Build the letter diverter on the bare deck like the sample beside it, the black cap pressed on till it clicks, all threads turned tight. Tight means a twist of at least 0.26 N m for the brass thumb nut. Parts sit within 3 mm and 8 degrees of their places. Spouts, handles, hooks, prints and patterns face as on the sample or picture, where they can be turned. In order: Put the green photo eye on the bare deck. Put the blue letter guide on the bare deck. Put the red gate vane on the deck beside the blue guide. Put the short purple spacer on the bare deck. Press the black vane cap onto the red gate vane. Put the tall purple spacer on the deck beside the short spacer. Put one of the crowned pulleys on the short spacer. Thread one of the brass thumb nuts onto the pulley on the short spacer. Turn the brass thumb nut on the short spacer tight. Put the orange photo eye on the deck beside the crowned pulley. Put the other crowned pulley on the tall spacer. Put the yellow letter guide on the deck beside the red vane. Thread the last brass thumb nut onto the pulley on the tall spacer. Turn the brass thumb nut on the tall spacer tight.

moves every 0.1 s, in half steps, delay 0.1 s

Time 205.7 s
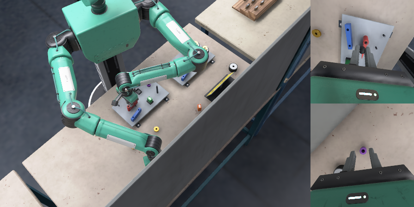C561 R485878358508596473403500474035e395802405 L447866448500600501430499572014e533815479

L488508504
L498502504500500500500
hold
hold
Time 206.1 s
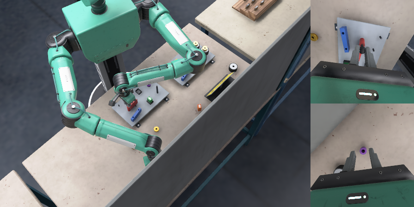C561 R485878358508596473403500474035e395802405 L445867448500600501431499572014e532815478

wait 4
L501500504
hold
hold
hold
L500500500
L500504500
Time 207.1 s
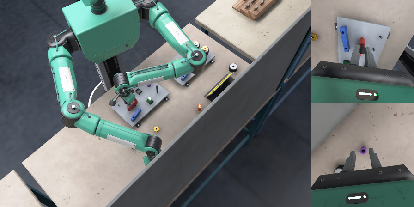C561 R485878358508596473403500474035e395802405 L445868448500600501430499572014e532815478

L499508503
L499508503497500499500
L499508503
L499508503500500500500
